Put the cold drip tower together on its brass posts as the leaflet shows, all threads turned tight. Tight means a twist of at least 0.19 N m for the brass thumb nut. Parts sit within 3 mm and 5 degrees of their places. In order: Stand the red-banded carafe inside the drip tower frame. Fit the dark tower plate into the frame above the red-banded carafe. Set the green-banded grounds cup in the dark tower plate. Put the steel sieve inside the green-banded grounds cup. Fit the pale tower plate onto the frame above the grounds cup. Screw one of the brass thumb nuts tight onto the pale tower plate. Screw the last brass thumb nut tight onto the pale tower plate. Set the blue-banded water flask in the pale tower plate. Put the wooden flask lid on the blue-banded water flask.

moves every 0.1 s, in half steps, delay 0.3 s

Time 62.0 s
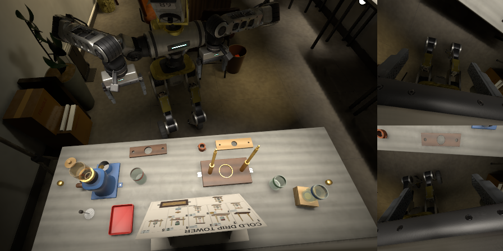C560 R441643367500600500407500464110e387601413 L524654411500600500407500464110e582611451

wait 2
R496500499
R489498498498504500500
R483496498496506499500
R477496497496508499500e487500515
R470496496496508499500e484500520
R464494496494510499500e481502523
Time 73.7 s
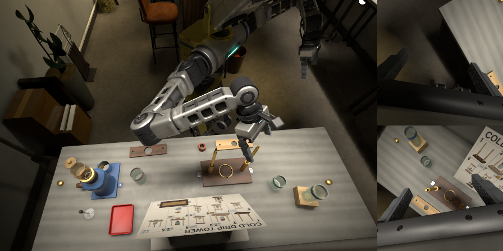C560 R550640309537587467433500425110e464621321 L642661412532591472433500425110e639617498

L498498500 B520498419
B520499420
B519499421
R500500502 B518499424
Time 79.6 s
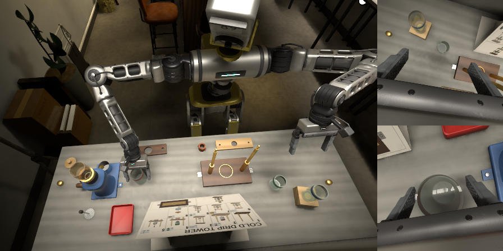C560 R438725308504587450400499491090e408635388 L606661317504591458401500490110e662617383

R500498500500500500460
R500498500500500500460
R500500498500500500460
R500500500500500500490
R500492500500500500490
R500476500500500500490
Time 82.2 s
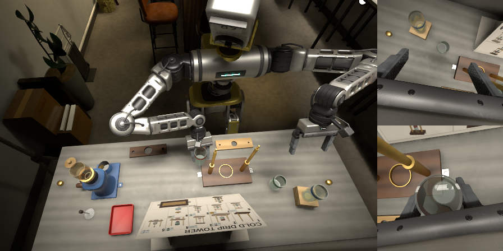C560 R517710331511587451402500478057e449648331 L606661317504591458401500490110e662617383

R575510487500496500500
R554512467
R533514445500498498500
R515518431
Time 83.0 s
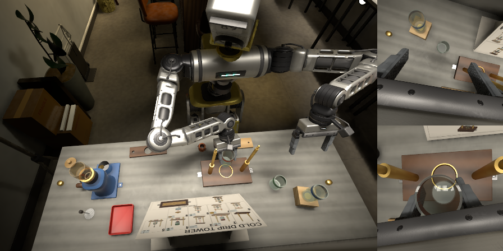C560 R544714323513587452403501474057e470652325 L606661317504591458401500490110e662617383

hold
hold
hold
hold
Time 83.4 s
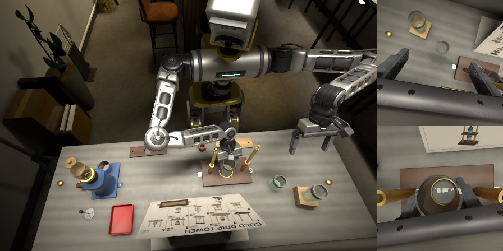C560 R544715317514587452403501474057e469652325 L606661317504591458401500490110e662617383

hold
R500500502
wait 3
R500502502
R500506500
R500508500
R500508500
R500508500
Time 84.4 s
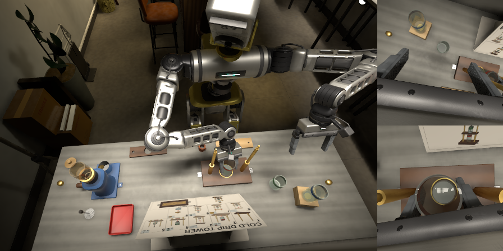C560 R544716317514587452403501474057e469652325 L606661317504591458401500490110e662617383

R500510500
R500510500
R500510500
hold
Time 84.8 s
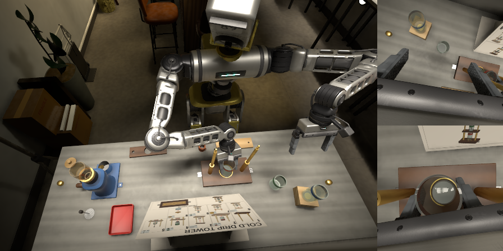C560 R544718317514587452403501474057e469653325 L606661317504591458401500490110e662617383

R498504500
hold
R500500500
hold
hold
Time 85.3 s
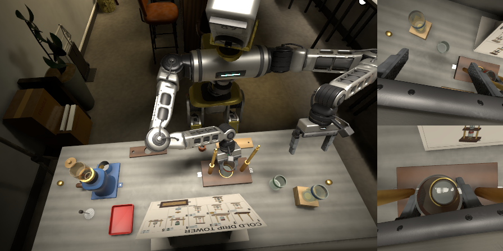C560 R544719317513587452403501474057e470654326 L606661317504591458400500490110e662617383

hold
hold
hold
R500500500500500500521
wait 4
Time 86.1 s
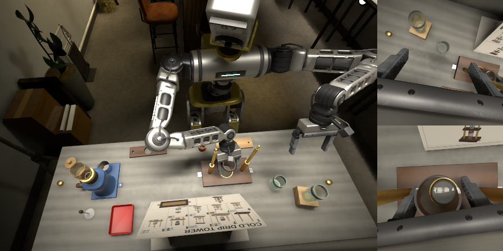C560 R544719317513587452403500474078e470654325 L606661317504591458401500490110e662617383

hold
R496484509
R492464520
R491440533
R489422543
R484410547502504500500
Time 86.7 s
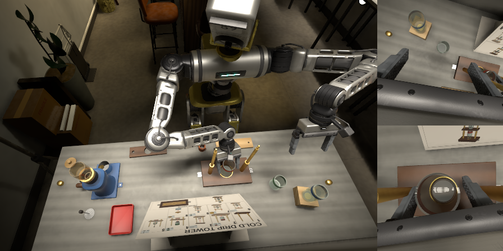C560 R544716319514587452403501474078e469652325 L606661317504591458401500490110e662617383

R479406544502508500500
R471404535506516499500
R463402525507526496500e486426493
R450404515509532494500e472398502 Le500500500
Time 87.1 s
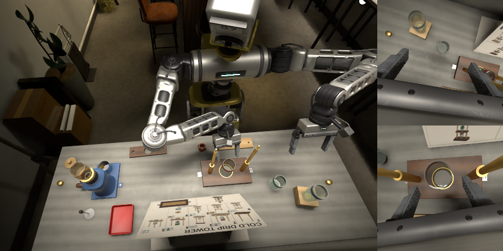C560 R540697329513587452403501477078e469644323 L606661317504591458401500490110e662617383

R441408509511534493500e453394517
R433414501511536493500e429412529
R425420497511538493500e416440538
R416430493513538493500
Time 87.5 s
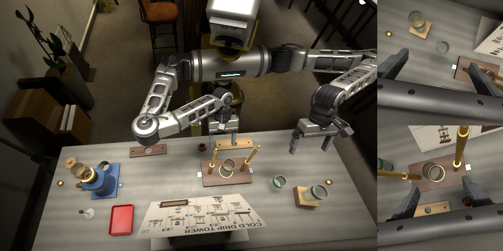C560 R530676333507589456400506498078e462625324 L606661317504591458400500490110e662617383

R408440490513536493500
R399452490511536493500
R395464491511536493500
R393480492511536493500
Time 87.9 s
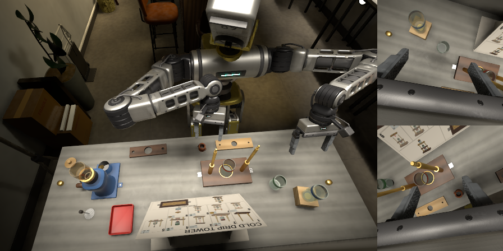C560 R512661332500593463404511526078e442617335 L606661317504591458400500490110e662617383

R391494492511536495500
R392510496511536495500
R393524500511536493500
R397538505511536493500
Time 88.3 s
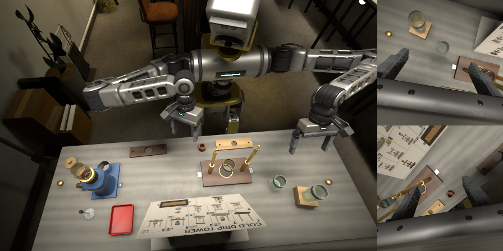C560 R486656330496596472417512554078e421622354 L606661317504591458400500490110e662617383

R404550510509536494500
R412562512509536496500
R421572514511536495500
R430582516511536493500
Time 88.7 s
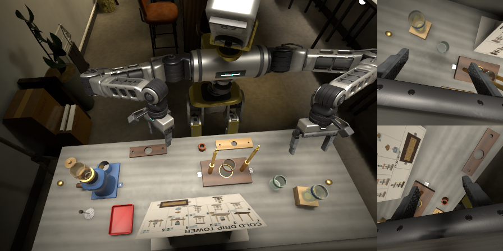C560 R466663331495598480433512573078e410629378 L606661317504591458400500490110e662617383

R439588520509534494500
R450592522509534494500e498500554
R458596524511536493500e500502535
R469600526511534493500e501500520
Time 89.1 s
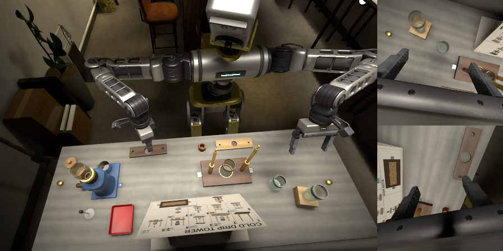C560 R451681335495599489455508589078e408631397 L606661317504591458400500490110e662617383

R477602526509532494500
R485598524507526496500
R493590522503516497500
R500568516502508498500
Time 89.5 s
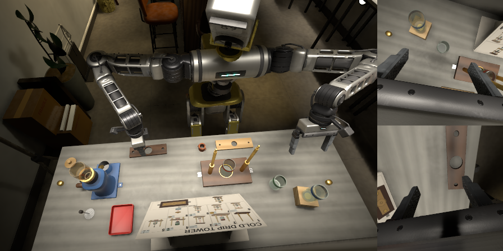C560 R443703340499600498480502598078e408631402 L606661317504591458400500490110e662617383

R502542510
R501520504
R500506502
hold
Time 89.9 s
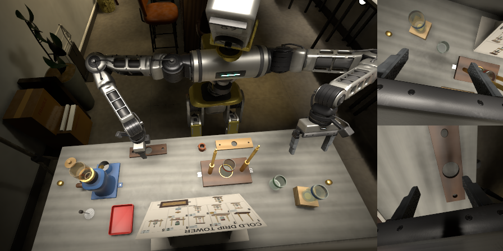C560 R443719344500600500488500599078e408631398 L606661317504591458401500490110e662617383

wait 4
R500500498
hold
hold
hold
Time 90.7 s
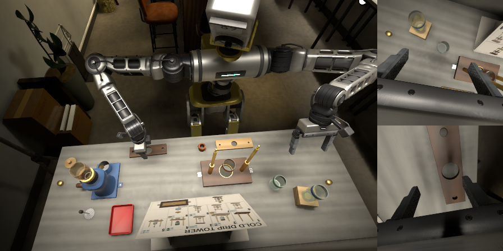C560 R443719344500600500488500599078e408631398 L606661317504591458401500490110e662617383

R500516500500500500460
R500534500500502500460
R500550500500502502475
R500558502
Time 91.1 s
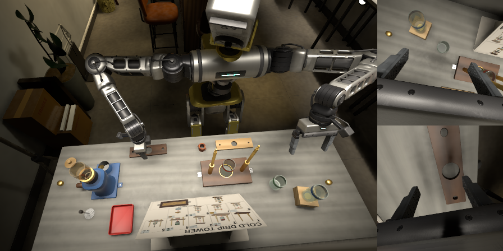C560 R443720344500600500488500599061e408631397 L606661317504591458401500490110e662617383

R500552502
R498540502
R498528500
R500520500
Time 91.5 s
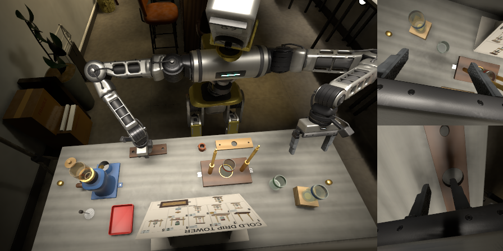C560 R443732344500600500489500599036e408634390 L606661317504591458400500490110e662617383

R500512500
hold
hold
hold
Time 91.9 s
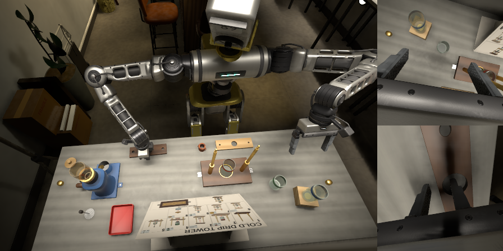C560 R442737344500600500489500599036e408635387 L606661317504591458401500490110e662617383

R500500500500500500464
hold
hold
hold
hold
